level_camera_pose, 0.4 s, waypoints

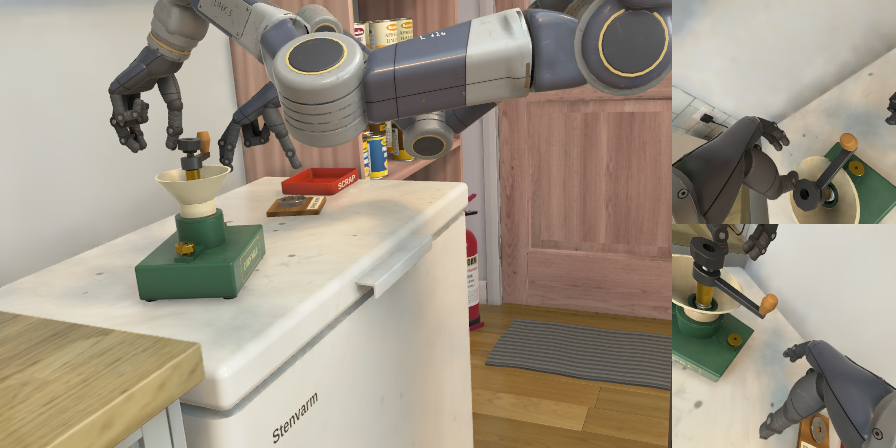R -144 224 1191, 0 100 0, -99 0 16, 96, tips 15 -12 123, 24 105 124, 6 106 125, -10 40 66, -21 39 60. L -272 149 1034, 0 100 -1, 93 0 -37, 41, tips 16 -22 123, 23 -78 125, 6 -77 125, -10 -40 66, -21 -39 59. Base. Camera 1208, -2 27 96, 100 8 0
R464556548500600500401500516096t500500500i500500500m500500500r500500500l500500500 L432537508500600499593500463041t500500500i500500500m500500500r500500500l500500500 B500500500

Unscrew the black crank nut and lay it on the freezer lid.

R464556547500600500401500516096m499500500 L444538506500600500593500463048t498507501m500499501
